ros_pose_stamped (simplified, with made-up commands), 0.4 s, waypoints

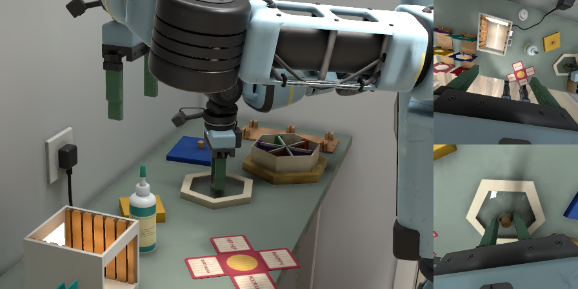R 451 -185 29, -1 0 -100, 49 -87 0, 34. L 455 213 324, 0 0 -100, 0 -100 0, 110. Base. Camera 12 1142 661, 30 -88 -37, -94 -33 4
right_pose: {position: {x: 0.4507, y: -0.1853, z: 0.0294}, orientation: {x: -0.967, y: -0.254, z: 0.005, w: 0.000}}
right_gripper: {position: 0.0335}
left_pose: {position: {x: 0.4553, y: 0.2133, z: 0.3242}, orientation: {x: 1.000, y: 0.000, z: 0.000, w: 0.000}}
left_gripper: {position: 0.1100}
base: {forward: 0.0000, left: 0.0000, turn_left: 0.000}

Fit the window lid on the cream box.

right_pose: {position: {x: 0.4507, y: -0.1853, z: 0.0294}, orientation: {x: -0.967, y: -0.254, z: 0.005, w: 0.001}}
right_gripper: {position: 0.0000}
left_pose: {position: {x: 0.4553, y: 0.2134, z: 0.3241}, orientation: {x: 1.000, y: 0.001, z: 0.000, w: 0.000}}
base: {forward: 0.0000, left: 0.0001, turn_left: 0.000}
